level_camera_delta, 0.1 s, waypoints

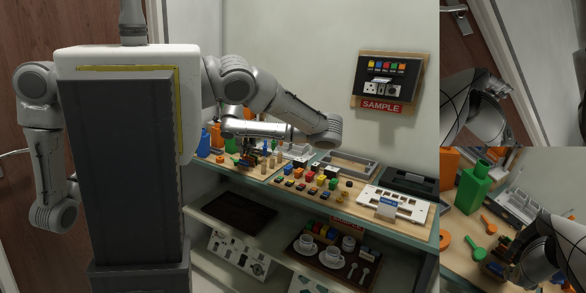R 102 522 1166, 0 100 0, 63 0 78, 10, tips 16 37 134, 26 64 135, 6 64 135, -10 43 72. L -529 171 876, -32 -90 -30, 94 -35 6, 104, tips 9 10 133, 25 -112 135, 6 -113 135, -11 -113 131. Base. Camera 612, 0 39 92, 100 0 0

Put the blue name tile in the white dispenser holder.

R501504501500500500501t500500500i500500500m500501500r500500499 L500500500 B500500500
